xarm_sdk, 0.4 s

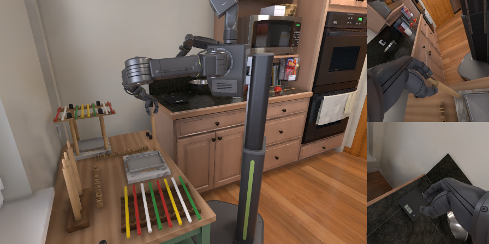R 493 -430 471, 0 0 -100, 88 -48 0, 18, tips 13 24 104, 20 55 105, 5 55 105, -9 34 55, -18 33 50. L 439 117 270, -5 -2 -100, 39 92 -4, 29, tips 13 -16 105, 21 -59 106, 5 -58 106, -9 -35 48, -18 -35 44. Base. Camera -127 1069 614, 35 -87 -35, -93 -37 -2
right.set_servo_cartesian([492.6, -430.1, 471.3, -179.9, -0.2, 61.5])
right.set_gripper_position(191)
right.move_thumb(13.0, 24.0, 104.1)
right.move_index(19.9, 54.7, 105.1)
right.move_middle(5.3, 54.6, 104.9)
right.move_ring(-8.6, 34.1, 55.3)
right.move_little(-18.2, 33.0, 49.8)
left.set_servo_cartesian([438.7, 116.9, 270.3, -177.8, -2.1, 157.2])
left.set_gripper_position(310)
left.move_thumb(13.4, -16.3, 104.6)
left.move_index(20.5, -58.9, 106.2)
left.move_middle(5.1, -57.6, 105.9)
left.move_ring(-8.7, -35.5, 48.2)
left.move_little(-18.4, -34.6, 43.7)
base.move(0.0, 0.0, 0.0)

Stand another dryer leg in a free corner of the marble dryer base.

right.set_servo_cartesian([492.8, -430.7, 471.0, -179.9, -0.2, 61.5])
right.set_gripper_position(192)
right.move_thumb(12.9, 24.2, 104.1)
right.move_index(19.4, 55.4, 105.6)
right.move_ring(-8.7, 34.2, 55.0)
right.move_little(-18.1, 33.0, 49.5)
left.set_servo_cartesian([441.0, 182.3, 327.1, -178.0, -2.1, 172.1])
left.set_gripper_position(341)
left.move_thumb(12.5, -16.6, 104.6)
left.move_index(20.3, -62.7, 105.5)
left.move_middle(5.1, -62.1, 104.9)
left.move_ring(-8.7, -34.4, 53.1)
left.move_little(-18.3, -33.2, 47.6)
base.move(-0.1, 0.0, 0.0)
